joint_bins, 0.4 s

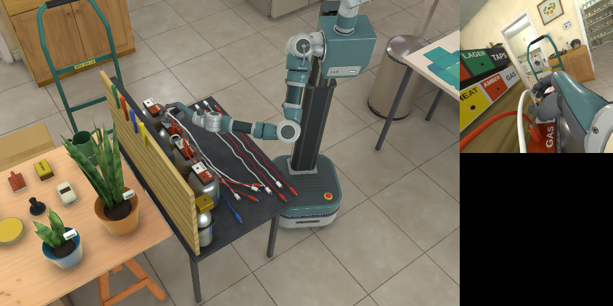R joints 41 6 105 96 76 6 -53, 129 -741 941, 17 -93 -32, -90 -28 33, 21, tips 16 28 124, 25 64 125, 7 65 125, -9 40 63, -21 39 58. Torso joints 736. Base. Camera 1501 -563 2334, -64 5 -77, 7 100 1

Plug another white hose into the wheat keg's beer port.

128 128 128 128 128 128 128 97 127 128 128 128 131 128 127 129 128 127 128 130 128 128 128 128 128 128 128
